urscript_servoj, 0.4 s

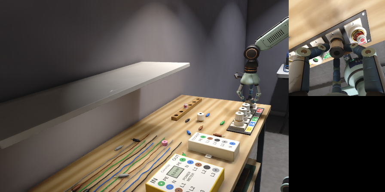R joints -6 -3 120 -1 51 152, 347 36 90, 1 0 -100, -83 -56 -1, 37, tips 0 -27 147, 22 13 146, -24 13 146. Torso joints 164. Base. Camera 100 1254 514, 59 -75 -30, -80 -59 -9
servoj([-0.1025, -0.0545, 2.0987, -0.0233, 0.8972, 2.6594])
rq_move(188)
set_thumb([0.000, -0.027, 0.147])
set_index([0.022, 0.013, 0.146])
set_middle([-0.024, 0.013, 0.146])
set_torso([0.164])
set_base([0.000, 0.000, 0.0000])

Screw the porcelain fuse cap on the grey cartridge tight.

servoj([-0.1032, -0.0618, 2.1085, -0.0236, 0.8819, 1.7367])
rq_move(180)
set_thumb([0.000, -0.029, 0.147])
set_index([0.025, 0.015, 0.146])
set_middle([-0.025, 0.014, 0.147])
set_base([0.000, 0.000, -0.0001])
